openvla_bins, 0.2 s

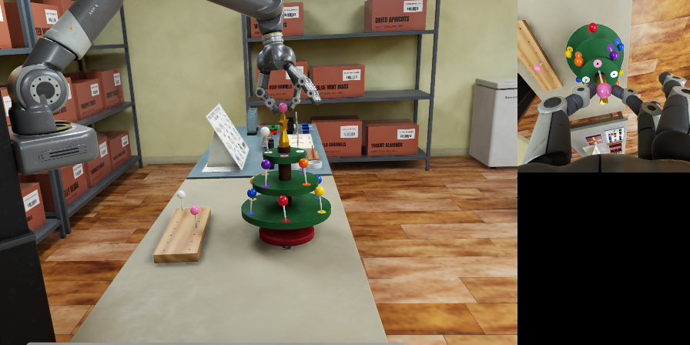R 70 -198 1320, 16 98 10, 95 -12 -27, 24, tips 0 -24 176, 30 100 173, 0 23 178, -30 100 174. Base. Camera 580, -4 -96 -28

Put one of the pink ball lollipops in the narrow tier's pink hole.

127 139 131 128 128 128 15 128 128 128 128 128 128 128 128 128 128 128 128 128 128 128
